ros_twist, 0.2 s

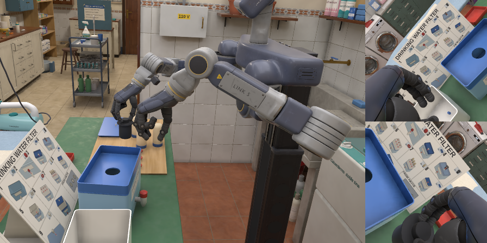R 492 -80 271, 0 -1 -100, 93 37 0, 23, tips 15 28 124, 24 66 125, 7 66 125, -10 43 56, -22 42 51. L 389 329 387, 1 0 -100, -94 34 -1, 20, tips 15 -29 124, 24 -65 125, 7 -64 125, -10 -40 66, -21 -39 59. Base. Camera 405 1115 740, -11 -92 -37, -99 9 6

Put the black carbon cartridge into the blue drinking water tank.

right_twist: {linear: {x: 0.038, y: 0.242, z: 0.006}, angular: {x: 0.01, y: 0.00, z: 0.02}}
right_gripper: {position: 0.009}
right_thumb: {thumb_x: 0.000, thumb_y: 0.000, thumb_z: 0.000}
right_index: {index_x: 0.000, index_y: 0.000, index_z: 0.000}
right_middle: {middle_x: 0.000, middle_y: 0.000, middle_z: 0.000}
right_ring: {ring_x: 0.000, ring_y: 0.000, ring_z: 0.000}
right_little: {little_x: 0.000, little_y: 0.000, little_z: 0.000}
left_twist: {linear: {x: 0.000, y: 0.002, z: -0.001}, angular: {x: 0.00, y: 0.00, z: 0.00}}
left_gripper: {position: 0.021}
left_thumb: {thumb_x: 0.000, thumb_y: 0.000, thumb_z: 0.000}
left_index: {index_x: 0.000, index_y: 0.000, index_z: 0.000}
left_middle: {middle_x: 0.000, middle_y: 0.000, middle_z: 0.000}
left_ring: {ring_x: 0.000, ring_y: 0.000, ring_z: 0.000}
left_little: {little_x: 0.000, little_y: 0.000, little_z: 0.000}
cmd_vel: {linear: {x: 0.000, y: 0.000}, angular: {z: 0.00}}
